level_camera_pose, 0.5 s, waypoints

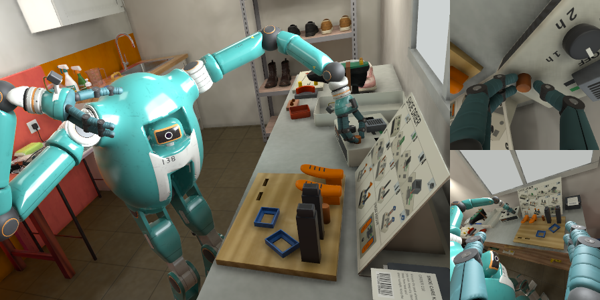R -312 199 731, 91 37 16, 3 34 -94, 126, tips 0 -75 146, 12 74 147, -12 74 147. L 354 547 1031, 20 93 -32, 84 1 55, 25, tips 0 22 145, 12 -20 146, -12 -21 146. Base. Camera 644, -9 44 89, 98 20 0
R422550433591537516503534406126t500500500i500500500m500500500 L588637508520593468584501555025t500500500i500500500m500500500 B500500500

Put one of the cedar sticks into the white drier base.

L588636508520593468584500555035t500504500i500491501m500497500
